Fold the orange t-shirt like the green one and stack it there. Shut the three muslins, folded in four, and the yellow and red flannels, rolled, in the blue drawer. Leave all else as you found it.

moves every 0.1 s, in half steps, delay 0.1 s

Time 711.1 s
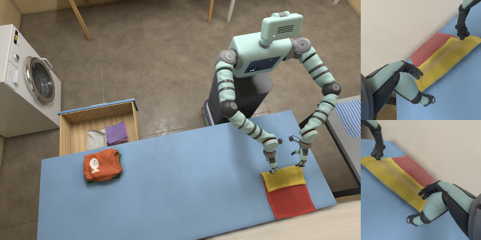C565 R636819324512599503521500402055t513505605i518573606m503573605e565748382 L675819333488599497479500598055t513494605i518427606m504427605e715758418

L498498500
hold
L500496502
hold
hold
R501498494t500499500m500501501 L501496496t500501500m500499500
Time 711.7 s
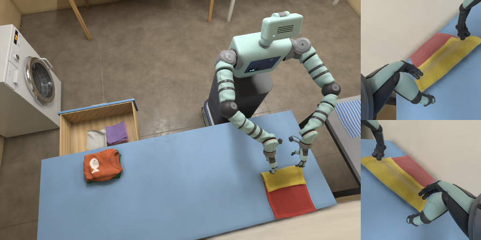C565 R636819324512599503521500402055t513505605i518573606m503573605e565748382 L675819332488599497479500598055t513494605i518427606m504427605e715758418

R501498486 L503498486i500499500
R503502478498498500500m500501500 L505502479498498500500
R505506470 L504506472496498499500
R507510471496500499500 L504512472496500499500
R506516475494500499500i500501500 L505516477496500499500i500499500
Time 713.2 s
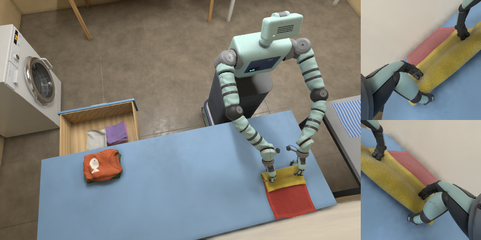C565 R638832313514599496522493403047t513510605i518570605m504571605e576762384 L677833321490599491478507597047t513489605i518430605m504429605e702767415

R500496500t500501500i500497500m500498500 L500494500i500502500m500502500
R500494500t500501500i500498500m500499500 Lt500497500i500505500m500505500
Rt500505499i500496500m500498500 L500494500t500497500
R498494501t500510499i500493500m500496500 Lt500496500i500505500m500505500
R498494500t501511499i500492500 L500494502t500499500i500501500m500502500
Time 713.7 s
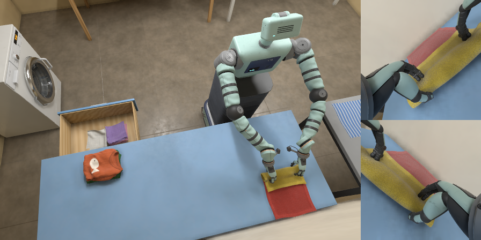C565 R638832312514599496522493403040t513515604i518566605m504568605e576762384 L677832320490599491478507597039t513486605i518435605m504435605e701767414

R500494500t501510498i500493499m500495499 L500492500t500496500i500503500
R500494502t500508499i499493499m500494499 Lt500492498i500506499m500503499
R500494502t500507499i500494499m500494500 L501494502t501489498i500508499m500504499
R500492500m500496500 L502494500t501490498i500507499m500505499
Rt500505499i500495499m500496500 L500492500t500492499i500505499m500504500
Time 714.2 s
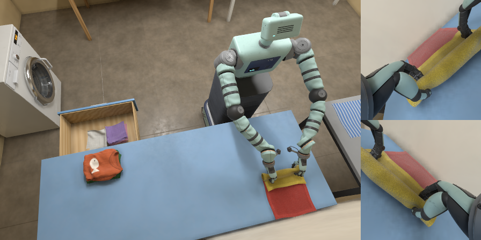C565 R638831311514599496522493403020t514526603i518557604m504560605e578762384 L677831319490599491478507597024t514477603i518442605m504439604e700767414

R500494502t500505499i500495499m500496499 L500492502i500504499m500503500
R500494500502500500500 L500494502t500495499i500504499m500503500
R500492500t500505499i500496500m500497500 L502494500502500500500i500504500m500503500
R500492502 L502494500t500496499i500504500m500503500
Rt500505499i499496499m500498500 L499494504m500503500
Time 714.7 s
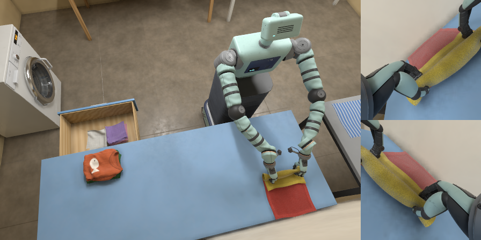C565 R639831310513599497522494403015t514528603i518554605m504556604e579762385 L678831318489599492478506597015t514473603i518446604m504443604e698767413

R497496503t500506499i499495499m500497500 Lt500495499i500504499m500503500
Li500504499
Ri500495499 Lt500494499m500502500
Rt500507498i500494498m500497499 Li499505499m500502500
hold
Ri500494499 Lt500494499m500503500
Li500505499m500503499
Lt500493498
Rm500497499 Li500506499m500503499
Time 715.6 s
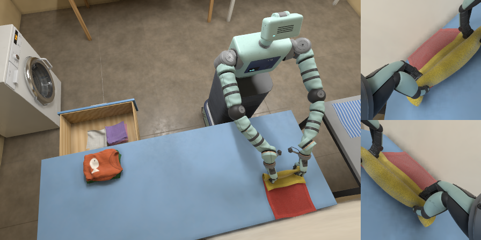C565 R638831310513599497522494403012t513528603i518552605m504554604e579762385 L678831318489599492478506597011t514471603i518448605m504447604e698766413

Rt500508498i500494498 Lt500493498
hold
Lt500492498i500506498
Lm500503499
hold
L501496506
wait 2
R498484508 L498486508i499506498
R498472510496500501500 L498474510496498499500
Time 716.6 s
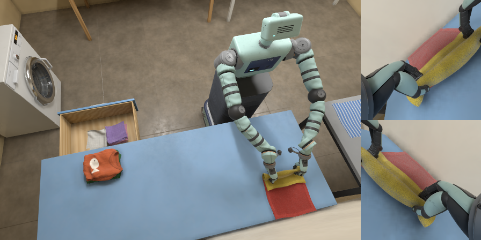C565 R638830310513599497522494403011t513529604i518552605m504553604e578762384 L678830319489599492478506597011t514471604i518448605m504447605e699766414

R497460514492502500500e479466491 L497460514494498499500
R496452518492500498500 L496452518492500498500
R495450519494500499500 L495450519492502498500
R495452521494500499500 L495452521494500499500
R494454525494500499500 L495454523496500499500
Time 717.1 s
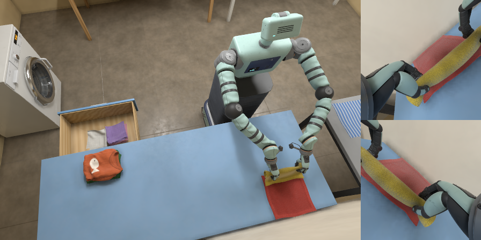C565 R638820313514599491522488403011t513529604i518552605m504553604e570751382 L677820322491599486478512597011t514471604i517448605m504447605e710760416

R494456527496500499500 L494456527496500499500e527474508
R493456529496500499500 L493456529494500499500e527474508
R492458533496500499500 L493458531494500499500
R492462535496500499500 L492462535496500499500
R491464537494498499500 L491464537496500499500
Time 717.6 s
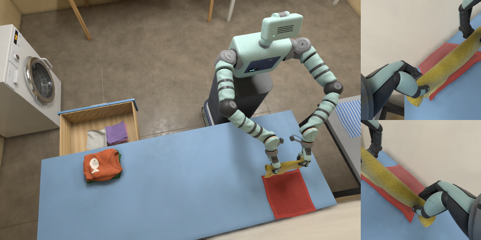C565 R636808320515598486521483404011t513529604i518552605m504553604e561744382 L675809329492598480478517596010t514471604i517448605m504447605e718753419

R491468541494498499500e477478503 L491468539494500499500
R491472541494500499500e476478505 L491470541494500499500
R490474543496500499500 L492474545496502499500
R490478543496500499500 L490478545496502499500
R492482535496500499500 L492482535496500499500
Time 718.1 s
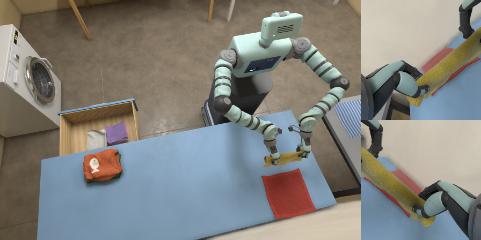C565 R634801331516597481521478405011t513529604i518552605m504554604e553738383 L673801340493597476479523595010t514471604i517448605m504447605e725750424

R494488527 L494488525
R496494516 L496494516
R499496506500500500500 L499496506500500500500
hold
hold
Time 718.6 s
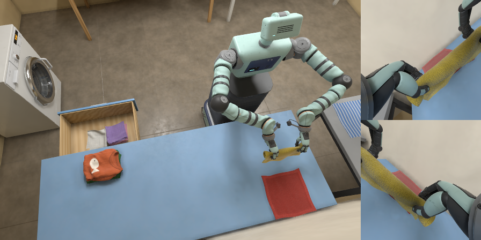C565 R633799335517596480521476405011t513529604i518552605m504554604e551738383 L672799344494596474479524595010t514471604i517448605m504447605e727749425

hold
hold
R500498500 L500498500
hold
R500498500
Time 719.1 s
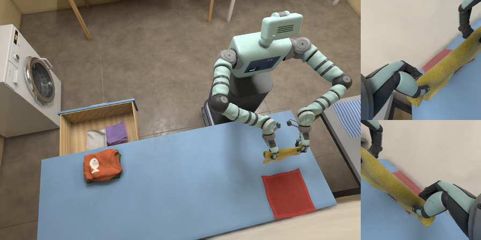C565 R633799335517596480521476405011t513529604i518552605m504554604e552738383 L672799344494596474479524595010t514471604i517448605m504447605e727749424

hold
hold
hold
hold
hold
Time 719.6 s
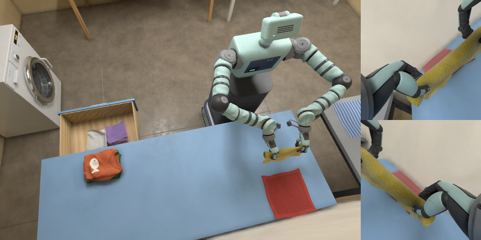C565 R633799335517596480521476405011t513529604i518552605m504554604e552738383 L672799344494596474479524595010t514471604i517448605m504447605e727749424

hold
hold
B499498500
B496493500
B493486500
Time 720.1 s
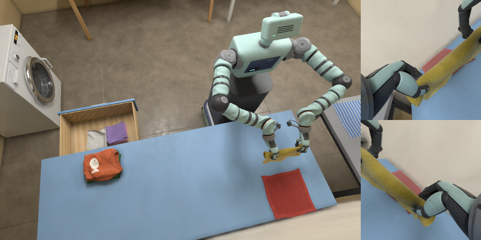C565 R633800335517596480521476405011t513529604i518552605m504554604e550738384 L671800344493596474479524595010t514471604i517448605m504447605e725749425

B490479500
B487472499
B484467499
B481461499
B478456499
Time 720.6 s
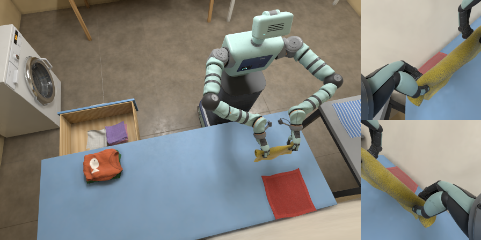C565 R616799338517596480521476405011t513529604i518552605m504554604e532738388 L655799347493596474479524595010t514471604i517448605m504447605e708749429

B476452499
B474448499
B473444499
B471441499
B470439499
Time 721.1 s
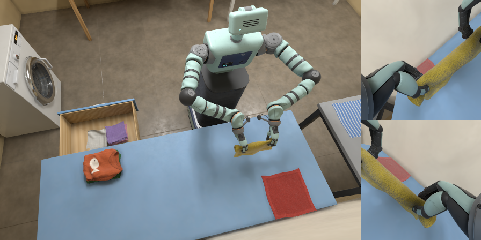C565 R585799346517596479521476405011t513529604i518552605m504554604e500738396 L624799354493596474479524595010t514471604i517448605m504447605e675749436

B469437499
B469436499
B469436499
B470438499
R500498502 B470439499
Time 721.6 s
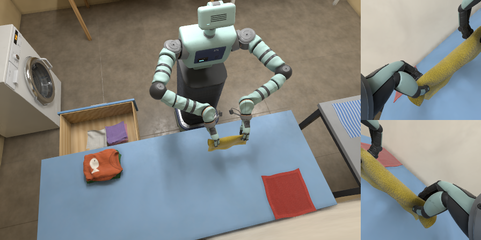C565 R546799355517596479520476405011t513529604i518552605m504554604e462738405 L585799363493596474479524595010t514471604i517448605m504447605e637749444

B471441499
B472444499
B474447498
B476451499
B479456499
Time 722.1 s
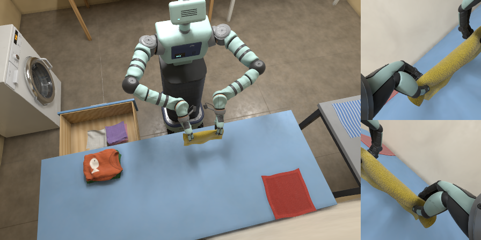C565 R511799363517596479520476405011t513529604i518552605m504554604e428738413 L550799371493596474480524595010t514471604i517448605m504447605e604749452

B481461499
B484467499
B487473500
B490479500
B492485500
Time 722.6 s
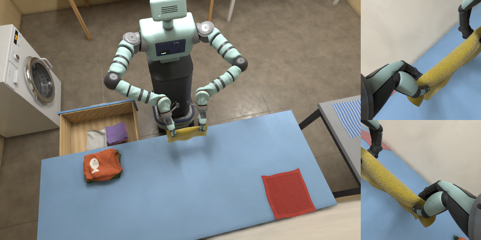C565 R491799368517596479520476405011t513529604i518552605m504554604e410738418 L530799376493596474480524595010t514471604i517448605m504447605e585749456

B496492500
B498495500
B498490500
B495479500
B493467500
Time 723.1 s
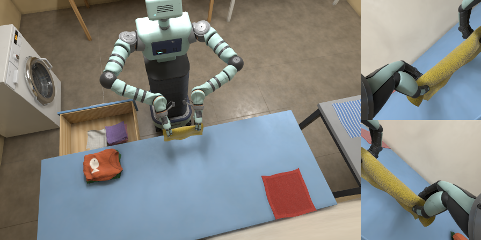C565 R486800368516597479520476405011t513529604i518552605m504554604e403738419 L525800377492596474480524595010t514471604i517448605m504447605e578749457

B490456500
B488447500
B487442500
B487440500
B487439500
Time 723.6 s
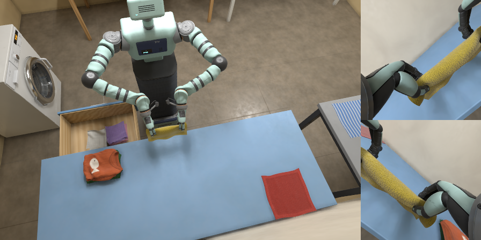C565 R456799369517596479520476405011t513529604i518552605m504554604e373738419 L495799377493596474480524595010t514471604i517448605m504447605e549749457

B487442500
B488447500
B490454500
B492463500
B494474500
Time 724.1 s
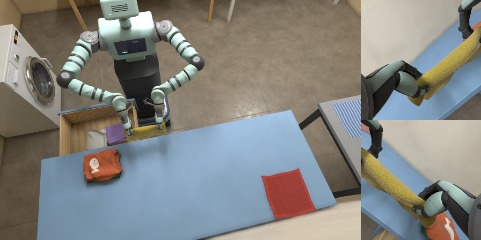C565 R426799369517596479520476405011t513529604i518552605m504554604e345738419 L465799377494596474480524595010t514471604i517448605m504447605e521749457

B497486500
B499493500
B500489500
B501478500
B501466500
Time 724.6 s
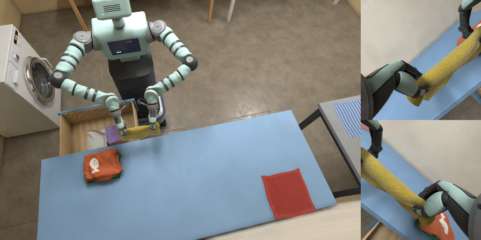C565 R420799369516597479520476405011t513529604i518552605m504554604e336738418 L459800377492596474480524595010t514471604i517448605m504447605e512749456

B500456500
B500448500
B501441501
B501437501
B501436501
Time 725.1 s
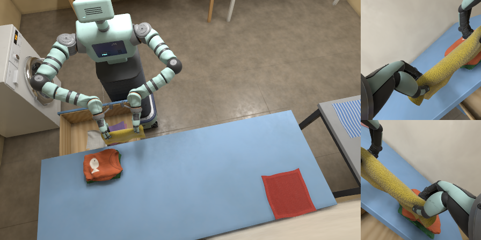C565 R392799362517596479520476405011t513529604i518552605m504554604e308738411 L431799371493596474480524595010t514471604i517448605m504447605e483749450

B501437500
B500440500
B500445500
B501453500
B501462500
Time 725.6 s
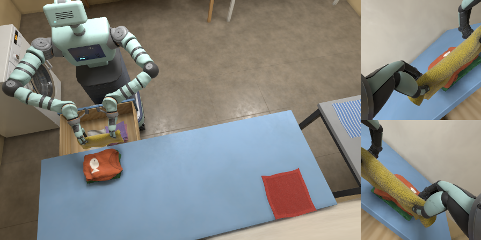C565 R359799355517596479520476405011t513529604i518552605m504554604e277738404 L398799363494596474480524595010t514471604i517448605m504447605e453749443

B500473501
B500484501
hold
hold
hold
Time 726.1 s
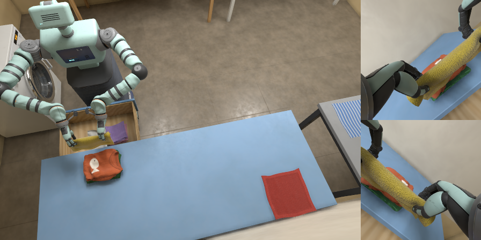C565 R350799352517596479520476405011t513529604i518552605m504554604e270738402 L389799361493596474480524595010t514471604i517448605m504447605e446749441

hold
hold
hold
hold
hold
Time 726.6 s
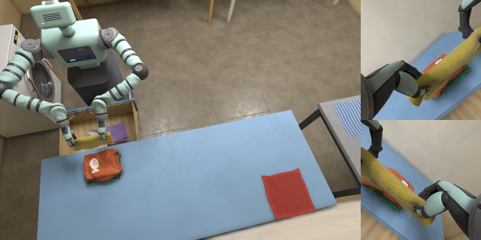C565 R350800352517596479520476405011t513529604i518552605m504554604e270738402 L389799361493596474480524595010t514471604i517448605m504447605e445749441

hold
R498500508 L498500508
R495506513 L497506514
R494512519 L495512521
R494516527 L494516527
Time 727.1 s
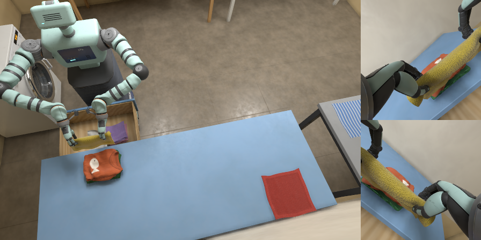C565 R350801354517596479520476405011t513529604i518552605m504554604e269739402 L389801363493596474480524595010t514471604i517448605m504447605e446751442

R493520531 L491520531
R490526535502498500500 L492526535502498500500
R490530537 L492530537
R490532535 L490532535502500500500
R493534533502500500500 L490534535
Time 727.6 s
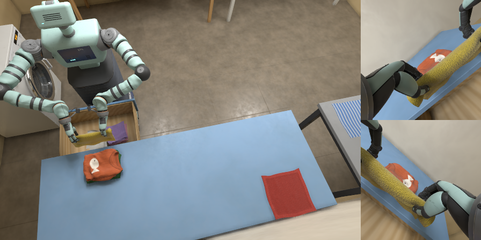C565 R348808363517597480521477405011t513529604i518552605m504554604e266744403 L387808371493597475479523595010t514471604i517448605m504447605e448756444

R493534531504500501500e500518500 L493534531502500500500
R494536529e500520500 L494536529504500501500
R494538527502498500500e500524500 L494538529e497520503
R494538527504498501500 L494538527504500501500e497520503
R492538525506500501500 L494538525506500501500e497522503
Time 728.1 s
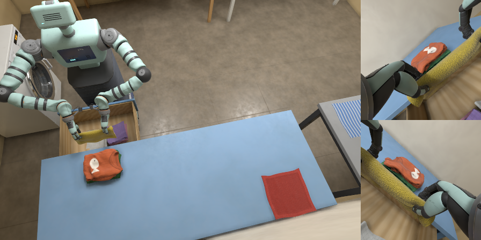C565 R346819370516597483522480405011t513529604i518552605m504554604e266750403 L385819379493597478479520596010t514471604i517448605m504447605e448762445

R493540523506500501500 L495540523506500501500e497524503
R495540523506500501500 L495540523506500501500e495524503
R495540521506500501500 L495540521506500501500m500503499e495522503
R496542518506500501500 L496542518506500501500
R497544514506500501500 L497544514506500501500
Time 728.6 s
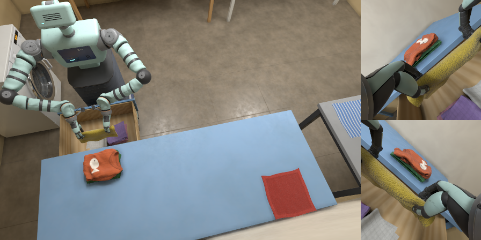C565 R345831376515598489522485404011t513529604i518552605m504553604e267758403 L384831385491598483478514597010t514471604i517448605m504447605e447769446

R498544510508500502500 L500544510508500502500
R499544506508500502500m500497500 L499544506508500502500
R500544502506500501500e516522501 L500546502506500501500
R500546500506500501500e518522502 L500546500506500501500
R500544498506500501500t501509497i499494498e516526503 L500544498506500501500i500506498
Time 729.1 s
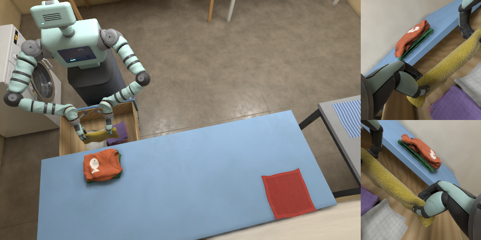C565 R344845378514599495522492403011t513529604i518552605m504553605e270765404 L383845387490599490478508597010t514471604i517449605m504448604e444776447

R500544498e515528505 L503544497
R499544494e517530506 L501544494
R501542486498500500500 L503540486498500500500
R504538480494500499500 L504538480494500499500
R506532473490500498500 L508532473490500498500e476520497
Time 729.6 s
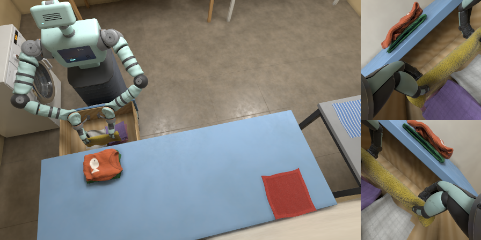C565 R345858375513599496522494403011t513529604i517552605m504552605e274773406 L384858384490599491478506597010t514471604i517449605m504448604e439782447

R507530469486500497500 L507530469486500499500e474520496
R508524465480500496500 L508524465480500498500
R508522465477500495500 L508522465477500495500
R508520463477500495500 L508520465477500495500
R508520463479500493500m500497499 L508522463479500495500
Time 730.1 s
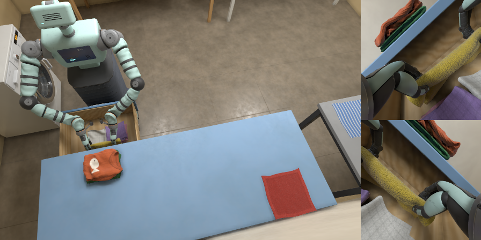C565 R347866365516597481522478405010t513529603i517552605m504553605e279784410 L386866374493597476479522595010t514471604i517449605m504448604e432790448

R508522463479502493500e535534518 L510522463479500495500
R508524463480502496500i500493498 L510522463480498496500
R508522463482500496500 L508522463484498497500
R508520465486500497500 L508522465486500497500m500503499
R506518471490500498500 L506518471488500497500t500493498
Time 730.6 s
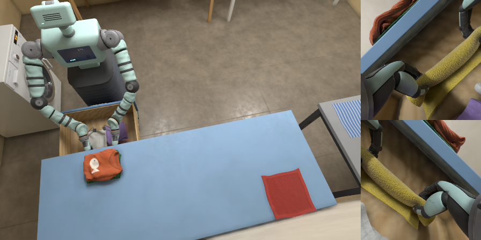C565 R350874354520592465520461410010t513530603i518552605m503553605e289793416 L389873363496592460480538590009t514470603i517449605m504448605e419797448

R505516477492500498500t500507498 L506514475490500498500
R504510482492500498500 L504510480
R503504488 L503506488496498499500
R501500496
R500496500
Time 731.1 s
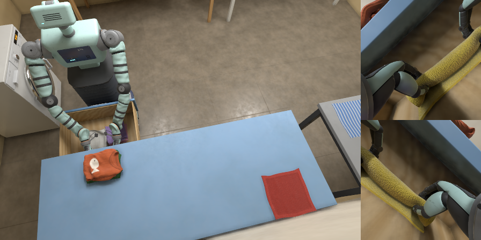C565 R351878348522589461520456412010t513530603i518552605m503553605e298797421 L390878356498589455480544588009t514470603i517449605m504448605e408800447

hold
hold
hold
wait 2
R497494503
hold
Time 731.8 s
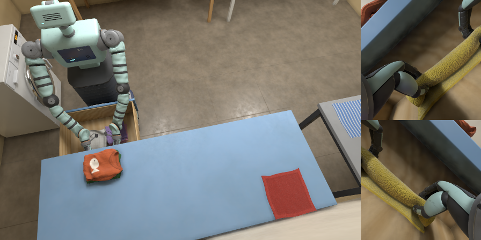C565 R351878348522589460520456412010t513530603i518552605m503553605e298797421 L390878356498589455480544588009t514470603i517449605m504448605e408800447

hold
L502494502
hold
R499496504498500500500t500504499i500496499m500499499 L501496506t500496499i500504499m500501500
R498500508496500499500t500492502i500507501m500509501 L498498510496502499500t499509501i500492501m500491501
R497502512t499477502i500519501m500518501 L497498512t499523502i500480501m500481501
